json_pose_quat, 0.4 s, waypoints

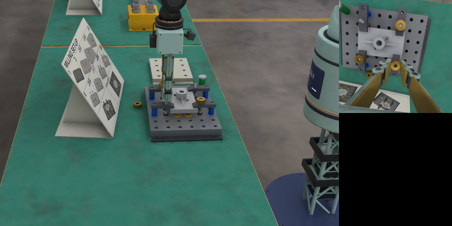R 725 160 112, 0 0 -100, 2 100 0, 28. Camera 902 1644 904, -11 -86 -50, -99 11 3
{"arm": {"position": [0.725, 0.160, 0.112], "rotation": [0.000, -0.008, -1.000, 0.001], "gripper": 0.028}}

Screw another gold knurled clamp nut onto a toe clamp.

{"arm": {"position": [0.725, 0.160, 0.102], "rotation": [-0.001, -0.009, -1.000, 0.002], "gripper": 0.000}}
